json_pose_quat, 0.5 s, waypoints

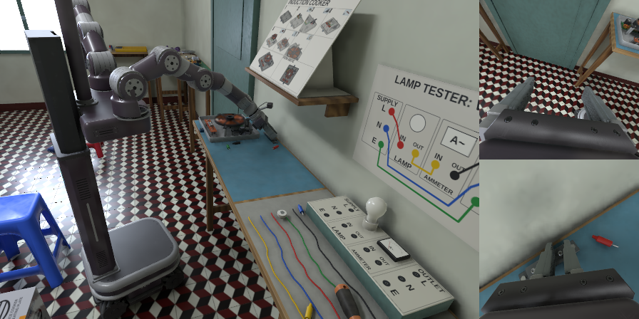R 704 -269 33, 53 -47 -70, -67 -74 -1, 20. L 215 505 141, 74 -13 -66, -19 -98 -2, 94. Base. Camera -214 -1205 603, 53 70 -49, 81 -58 5
{"right": {"position": [0.704, -0.269, 0.033], "rotation": [0.133, 0.860, -0.334, 0.362], "gripper": 0.020}, "left": {"position": [0.215, 0.505, 0.141], "rotation": [0.032, 0.906, -0.088, 0.413], "gripper": 0.094}, "base": [0.000, 0.000, 0.000]}

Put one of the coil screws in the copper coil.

{"right": {"position": [0.704, -0.271, 0.033], "rotation": [0.133, 0.860, -0.333, 0.363], "gripper": 0.000}, "left": {"position": [0.216, 0.506, 0.140], "rotation": [0.032, 0.906, -0.088, 0.414]}}
